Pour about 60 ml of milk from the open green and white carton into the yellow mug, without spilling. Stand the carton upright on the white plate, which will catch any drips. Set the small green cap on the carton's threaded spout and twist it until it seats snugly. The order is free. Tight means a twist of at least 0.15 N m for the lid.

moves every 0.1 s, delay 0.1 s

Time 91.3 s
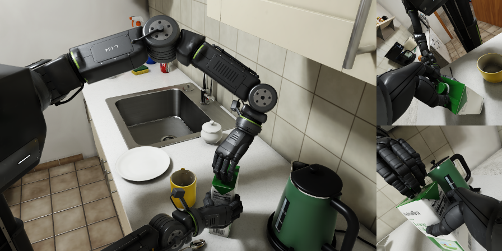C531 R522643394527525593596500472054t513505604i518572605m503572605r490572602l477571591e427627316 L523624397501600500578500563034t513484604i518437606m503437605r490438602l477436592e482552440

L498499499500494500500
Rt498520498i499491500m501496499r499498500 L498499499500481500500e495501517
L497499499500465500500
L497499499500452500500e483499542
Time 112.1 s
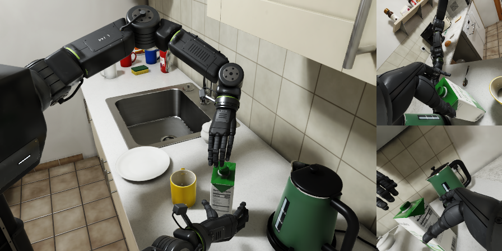C531 R519636378513524596599500486080t513491604i517587605m503588606r490588602l477587586e433612291 L517617408501598482524517595081t513509604i518412605m503412606r490412602l476414587e462552472

R467475469 L483496523495478509500
R466475470 L484497522494478509500
R469478475500499500500 L487498520493479510500
R476483481e485488474 L492500517493480511500
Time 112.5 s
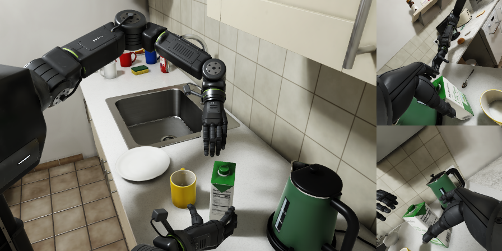C531 R509628368513524596599500486080t513491604i517587605m503588606r490588602l477587586e424611277 L511616416497597475497525597081t513509604i518412605m503412606r490412602l476413587e451560484

R484488488 L498502514492481513500
L502504511491483514500
L505505509490483515500
L506505508490484515500
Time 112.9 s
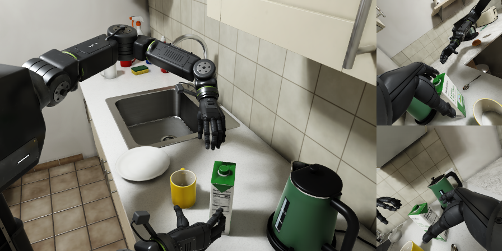C531 R504624364513525596599500487080t513491604i517587605m503588606r490588602l477587586e422609273 L511616420490593465475531592081t513509604i518412605m503412606r490412602l476413587e446568487

L506505509490484515500e492524502
L505505509490484514500e490534503
L505505509489483514500e489541502
L505505509490483515500e488539500
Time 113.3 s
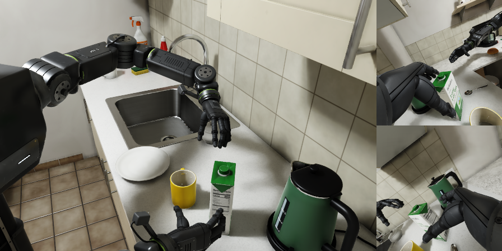C531 R504624364513524596599500487080t513491604i517587605m503588606r490588602l477587586e422609273 L513618423482586452452535580081t513509604i518412605m503412606r490412602l476413587e444576488

L505506509490483515500e489538498
L506505508490484515500e489537496
L506506508489484515500e490531496
L506506507489484515500
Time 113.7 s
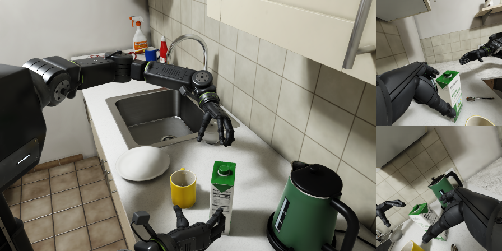C531 R504624364513524596599500487080t513491604i517587605m503588606r490588602l477587586e422609273 L516620426478574436429533562081t513509604i518412605m503412606r490412602l476413587e439592488

L506509505489485515500e493517497
L508512501489486516500e497522493
L510515496488488516500
L512519491487490517500
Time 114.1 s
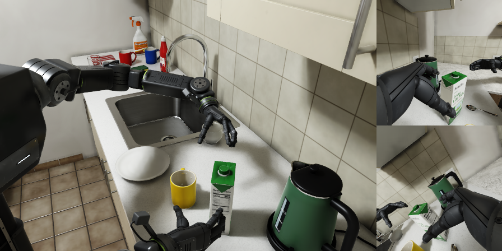C531 R504624364513524596599500487080t513491604i517587605m503588606r490588602l477587586e422609273 L519623427478560423414526545081t513509604i518412605m503412606r490412602l476413587e437599486

L512521488486491518500
L513522486486492518500
L512522486486492518500
L511521487487492517500
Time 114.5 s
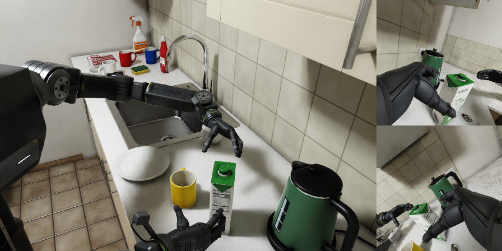C531 R504624364513524596599500487080t513491604i517587605m503588606r490588602l477587586e422609273 L524630423476542412406513532081t513509604i518412605m503412606r490412602l476413587e441607481

L509518489489493514500
L507514491491495511500
L504508494494497507500
L501504497
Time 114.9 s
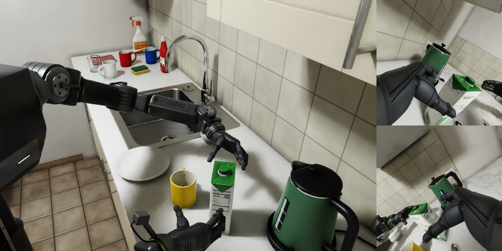C531 R504624364513524596599500487080t513491604i517587605m503588606r490588602l477587586e422609273 L527636419477526406403502524081t513509604i518412605m503412606r490412602l476413587e443613476

hold
hold
hold
L496499497501498499500t500496501i500501500r500503500l500502501
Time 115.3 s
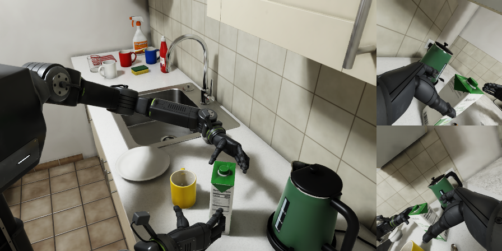C531 R504624364513524596599500487080t513491604i517587605m503588606r490588602l477587586e422609273 L528637419477524406403500523081t513509604i518412605m503412606r490412602l476413587e443613475

L494500494501497499500t500491502i500503501m500501500
L491503488501496499500t500498501
L489506483500496500500i500501500m500502500
L490509477
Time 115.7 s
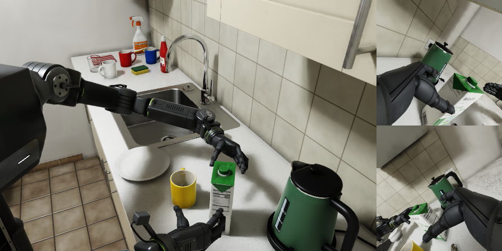C531 R504624364513524596599500487080t513491604i517587605m503588606r490588602l477587586e422609273 L526637417481525405402500520078t513504605i518415606m503413606r490414602l477415588e440614477

L491510473
L493511472
L493510473
L494508479
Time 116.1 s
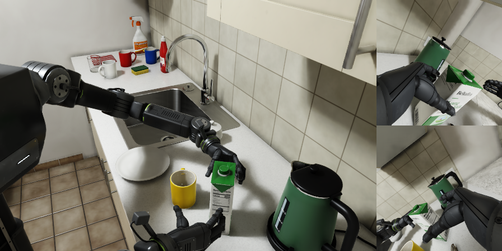C531 R504624364513524596599500487080t513491604i517587605m503588606r490588602l477587586e422609273 L524641408482524405402500518079t513506605i518415605m503414606r490414602l477415588e439618474

L495505485
L497502492
L498500496
hold
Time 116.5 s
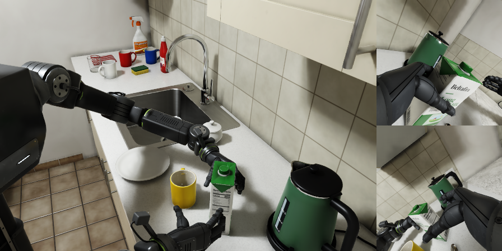C531 R504624364513524596599500487080t513491604i517587605m503588606r490588602l477587586e422609273 L523643403482524405402500518079t513506605i518415605m503414606r490414602l477415588e439619473

hold
Lt500498500i500504500m500502500r500504500l500499500
Lt500492500i500509500m500508500r500509500l500503502
Lt500488500i500512500m500511500r500513500l500508503
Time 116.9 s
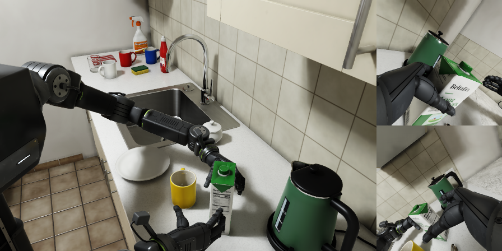C531 R504624364513524596599500487080t513491604i517587605m503588606r490588602l477587586e422609273 L523643403482524405402500518076t513505605i518418605m503416606r490417602l476415587e439619473

Lt500489500i500512500m500511500r500513500l500510504
Lt500491500i500505500m500510500r500506500l500508503
Lt500501500i500499500m500505500r500500501l500507501
Lt500495500i500502500m500500499r500501500l500506500
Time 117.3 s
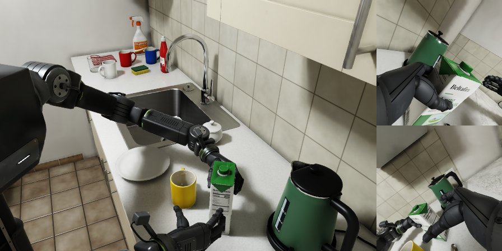C531 R504624364513524596599500487080t513491604i517587605m503588606r490588602l477587586e422609273 L523643403482524405402500518057t513496605i518427605m503427606r490427602l477425592e439619473

Lt500486499i500507500m500501499r500502500
Lt501477498i499512500m500504499
Lt501476497i499513499m500506499r500503500
Lt501476497i499514499m500508499l500502500
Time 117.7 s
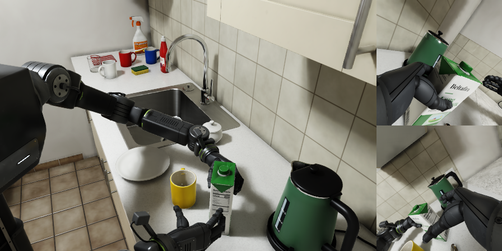C531 R504624364513524596599500487080t513491604i517587605m503588606r490588602l477587586e422609273 L523643403482524405402500518055t513494605i518427605m503427605r490427602l477430591e439619473

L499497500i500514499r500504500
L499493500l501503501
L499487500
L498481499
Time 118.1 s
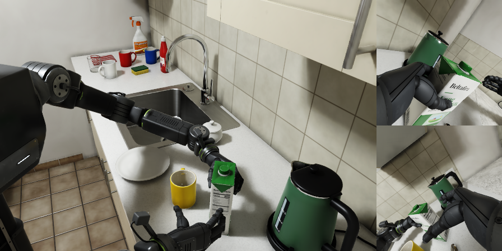C531 R504624364513524596599500487080t513491604i517587605m503588606r490588602l477587586e422609273 L523643403482524405402500518054t512494605i517428605m503428605r489428602l476431591e439619473

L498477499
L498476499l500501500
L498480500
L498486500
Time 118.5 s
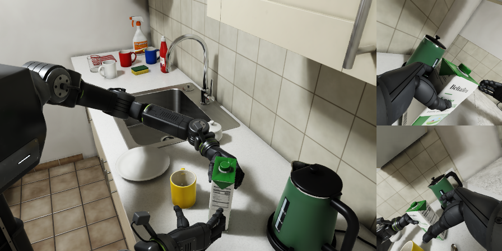C531 R504624364513524596599500487080t513491604i517587605m503588606r490588602l477587586e422609273 L523636403482525405402500518054t511494604i518428605m503428605r489428602l477431592e439615476

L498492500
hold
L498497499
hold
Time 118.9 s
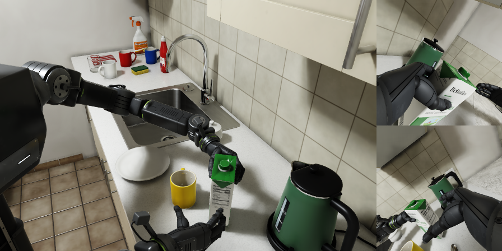C531 R504624364513524596599500487080t513491604i517587605m503588606r490588602l477587586e422609273 L523633403482524405402500518053t511494604i518428605m503428605r489428602l476431592e439614477

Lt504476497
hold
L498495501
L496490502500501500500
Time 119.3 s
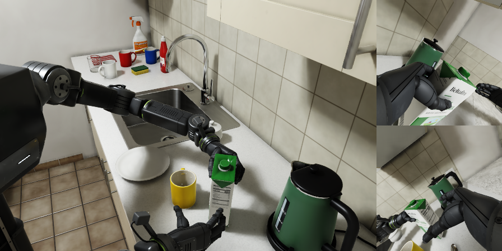C531 R504624364513524596599500487080t513491604i517587605m503588606r490588602l477587586e422609273 L523633403482524405402500518053t512494605i518428605m503428605r489428602l477431592e439614477

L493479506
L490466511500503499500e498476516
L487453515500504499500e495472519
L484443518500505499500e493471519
